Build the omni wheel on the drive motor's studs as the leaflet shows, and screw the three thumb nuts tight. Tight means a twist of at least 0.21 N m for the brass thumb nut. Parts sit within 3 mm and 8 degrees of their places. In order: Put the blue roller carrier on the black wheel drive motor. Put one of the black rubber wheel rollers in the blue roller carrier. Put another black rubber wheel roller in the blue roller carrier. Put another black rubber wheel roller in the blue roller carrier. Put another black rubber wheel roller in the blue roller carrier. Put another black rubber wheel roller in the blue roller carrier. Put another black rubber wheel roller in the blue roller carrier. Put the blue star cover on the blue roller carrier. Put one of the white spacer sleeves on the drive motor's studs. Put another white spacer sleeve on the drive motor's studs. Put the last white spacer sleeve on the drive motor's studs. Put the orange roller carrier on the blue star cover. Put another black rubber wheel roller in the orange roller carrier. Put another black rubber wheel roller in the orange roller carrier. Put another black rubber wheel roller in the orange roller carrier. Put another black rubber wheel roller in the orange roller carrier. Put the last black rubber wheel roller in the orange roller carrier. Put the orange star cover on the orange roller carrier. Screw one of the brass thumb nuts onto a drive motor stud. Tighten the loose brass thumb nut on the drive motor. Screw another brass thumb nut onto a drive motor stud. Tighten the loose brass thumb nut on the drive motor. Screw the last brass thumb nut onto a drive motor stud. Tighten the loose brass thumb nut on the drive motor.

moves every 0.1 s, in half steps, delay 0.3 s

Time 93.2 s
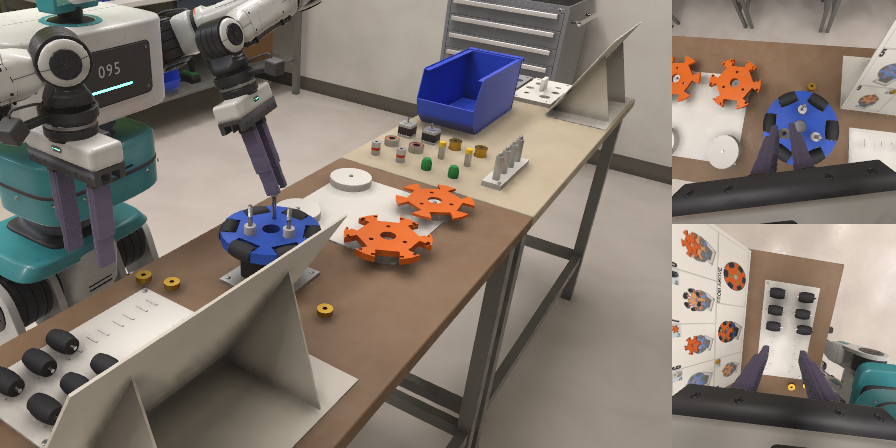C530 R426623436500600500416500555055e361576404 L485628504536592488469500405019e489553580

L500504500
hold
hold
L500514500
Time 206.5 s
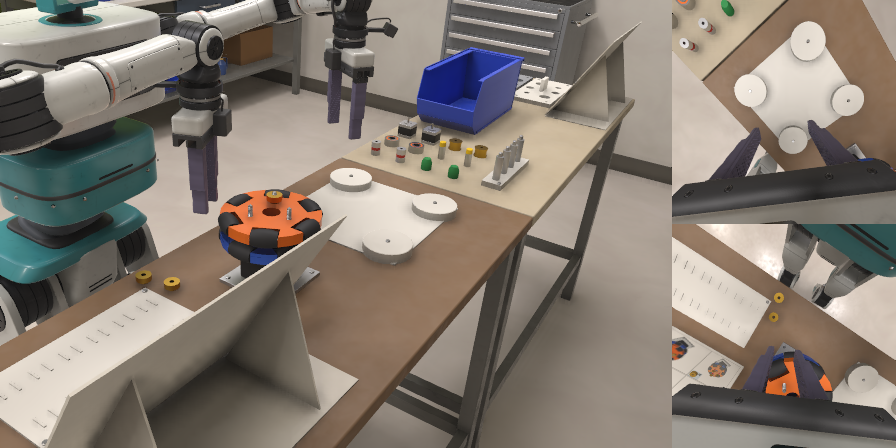C530 R454631490501600500508500600037e413571427 L514623570500600500545500411087e478571634

R464584483500430500500
R473566488500446500500
R481544491500464500500
R491520495500482500500
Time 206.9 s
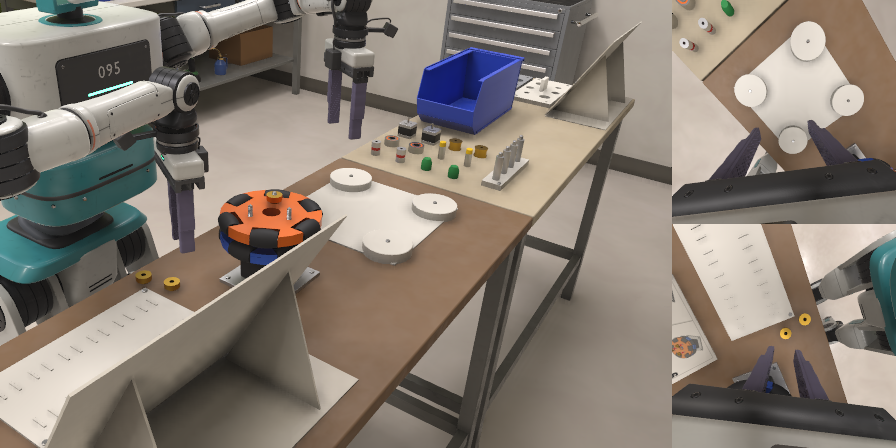C530 R445649485500600500448500586037e408583420 L514623570500600500545500411087e478571634

hold
R500500500
hold
R500502500
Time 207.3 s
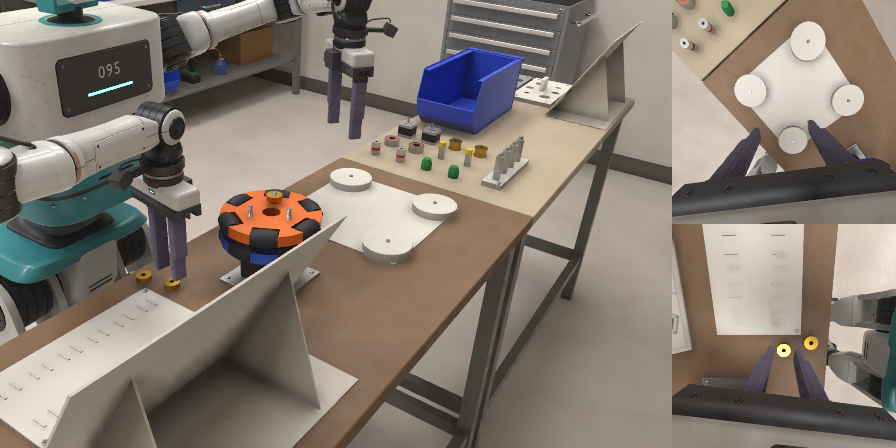C530 R441660483500600500425500566037e405589417 L514623570500600500545500411087e478571634

R500514500
R503526501
R501530502
R500528500500498500500e500510500
R500518500e499502498
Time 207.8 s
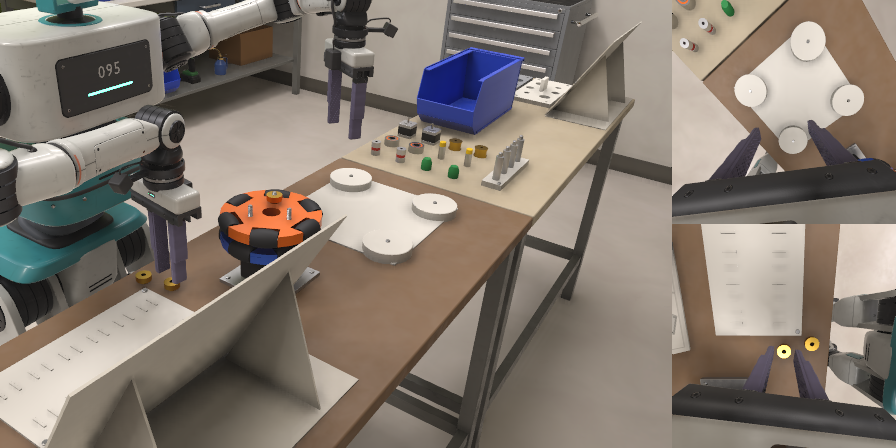C530 R441662483500600500425500566037e405589417 L514623570500600500545500411087e478571634

R500506500
hold
R500498500500500500480
hold
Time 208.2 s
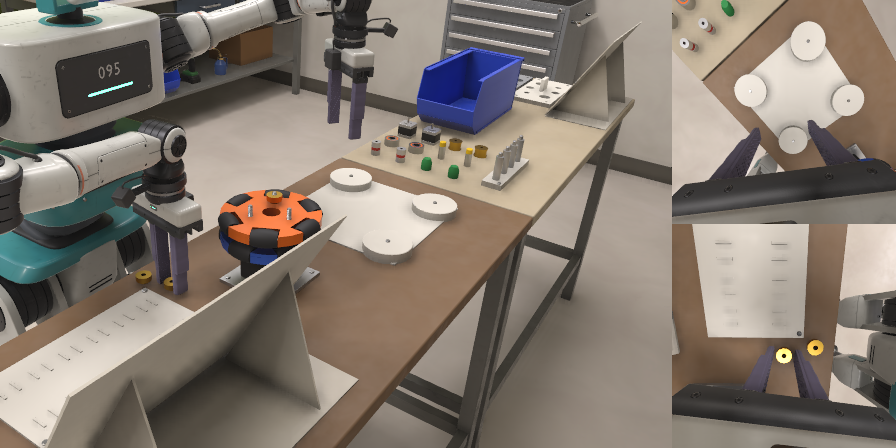C530 R441667483500600500425500566037e405592418 L514623570500600500545500411087e478571634

hold
hold
hold
hold
hold
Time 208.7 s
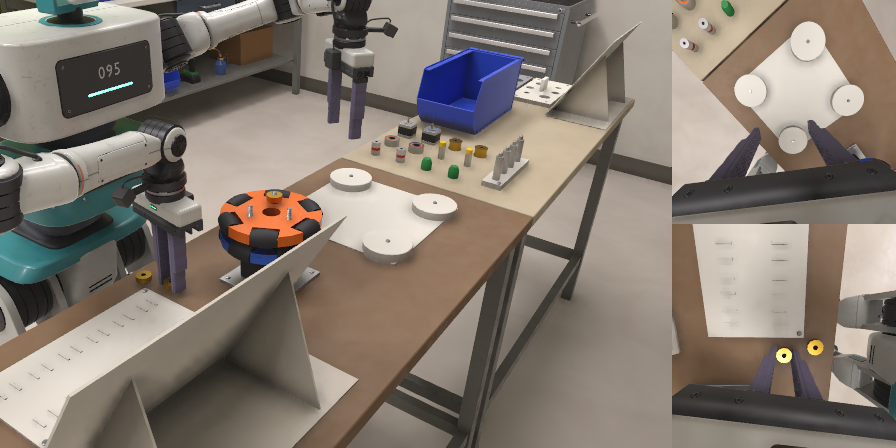C530 R441667483500600500425500566027e405591418 L514623570500600500545500411087e478571634

hold
R504480500500494500500
R509456500500486500500
R520430502500472500500
R530410504500456500500
R535400506500450500500
